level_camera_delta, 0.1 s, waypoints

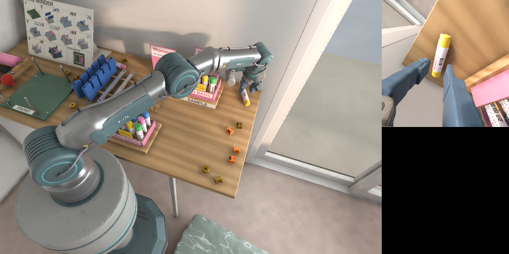R 267 775 799, -3 97 25, -100 -1 -9, 34. Base. Camera 827, 2 80 59, 100 -2 0

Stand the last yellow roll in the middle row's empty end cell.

R499501500 B501499500
